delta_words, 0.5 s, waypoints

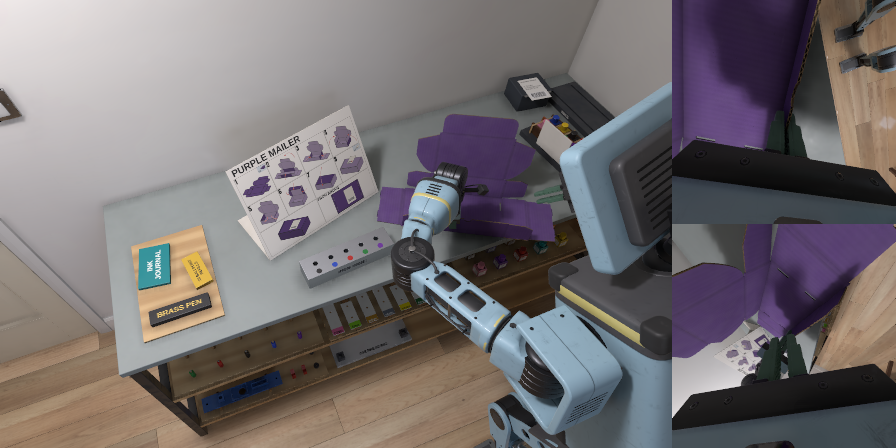R 528 1021 827, -68 67 29, 33 63 -70, 10. L 307 1142 831, 18 98 -1, -17 2 -99, 2. Base. Camera 1184, -3 81 59, 100 4 0

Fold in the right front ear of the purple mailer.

R left 11 down 80 near 57 tipaway 28 ccw 15 tipright 14 close 10 L left 1 down 2 tipaway 0 close 2 B500500500
